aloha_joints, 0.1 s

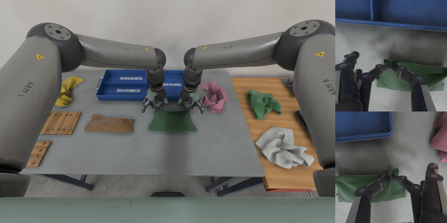R joints 99 13 -125 79 -59 14 -111, 588 -106 53, -1 -1 -100, -3 -100 1, 0, tips 0 -11 143, 23 86 142, 0 7 144, -23 78 145. L joints 97 5 -125 72 -59 17 -112, 593 51 51, -1 0 -100, -2 -100 0, 0, tips 0 11 144, 23 -78 145, 0 -6 143, -23 -77 145. Torso joints 810. Base. Head 0 54. Camera 130 0 666, 58 0 -82, 0 -100 0
[1.697, 0.093, -2.178, 1.263, -1.038, 0.296, -1.948, 0.00, 0.000, 0.011, 0.144, 0.023, -0.078, 0.145, 0.000, -0.006, 0.143, -0.023, -0.077, 0.145, 1.720, 0.228, -2.186, 1.375, -1.035, 0.252, -1.944, 0.00, 0.000, -0.011, 0.143, 0.023, 0.086, 0.142, 0.000, 0.007, 0.144, -0.023, 0.078, 0.145, 0.810, 0.000, 0.000, 0.000, -0.001, 0.949]

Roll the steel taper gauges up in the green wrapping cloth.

[1.683, 0.085, -2.185, 1.244, -1.027, 0.290, -1.955, 0.00, 0.000, -0.001, 0.138, 0.023, -0.078, 0.145, 0.000, 0.009, 0.136, -0.023, -0.078, 0.146, 1.704, 0.220, -2.191, 1.355, -1.023, 0.246, -1.951, 0.00, 0.000, -0.001, 0.139, 0.023, 0.089, 0.139, 0.000, -0.009, 0.136, -0.023, 0.078, 0.145, 0.810, 0.000, 0.000, 0.000, -0.003, 0.949]
